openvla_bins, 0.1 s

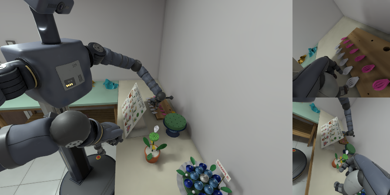R -137 174 460, -5 84 54, 38 -48 79, 17, tips 15 24 124, 16 69 125, 6 43 74, -10 40 66, -21 39 60. L 80 92 1193, -14 83 54, 20 56 -80, 19, tips 15 -23 124, 15 -72 125, 6 -43 74, -10 -40 66, -22 -40 59. Base. Camera 802, 5 -84 -53

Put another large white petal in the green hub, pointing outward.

128 128 128 128 128 128 46 128 128 128 128 128 128 128 128 128 128 128 128 128 128 128 127 136 133 128 128 128 56 129 130 128 128 128 128 128 128 128 128 128 128 128 128 128 128 128 128
